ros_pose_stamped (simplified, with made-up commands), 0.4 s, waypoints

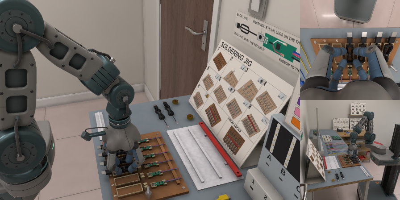R 408 6 845, 0 0 -100, 56 83 0, 34, tips 0 -26 158, 27 0 157, 0 27 157, -27 0 158. Base. Camera 454 -601 1459, 5 84 -53, 100 -7 -2
pose: {position: {x: 0.4079, y: 0.0063, z: 0.8451}, orientation: {x: -0.291, y: -0.957, z: 0.000, w: 0.001}}
gripper: {position: 0.0343}
thumb: {thumb_x: 0.0000, thumb_y: -0.0265, thumb_z: 0.1576}
index: {index_x: 0.0266, index_y: 0.0000, index_z: 0.1572}
middle: {middle_x: 0.0000, middle_y: 0.0268, middle_z: 0.1574}
ring: {ring_x: -0.0267, ring_y: 0.0000, ring_z: 0.1575}
base: {forward: 0.0000, left: 0.0000, turn_left: 0.000}

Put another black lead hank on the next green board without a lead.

pose: {position: {x: 0.4076, y: 0.0062, z: 0.8548}, orientation: {x: -0.287, y: -0.958, z: 0.000, w: 0.001}}
gripper: {position: 0.0348}
thumb: {thumb_x: 0.0000, thumb_y: -0.0262, thumb_z: 0.1577}
index: {index_x: 0.0272, index_y: 0.0000, index_z: 0.1578}
middle: {middle_x: 0.0000, middle_y: 0.0277, middle_z: 0.1571}
ring: {ring_x: -0.0276, ring_y: 0.0000, ring_z: 0.1573}
base: {forward: -0.0003, left: 0.0000, turn_left: 0.000}
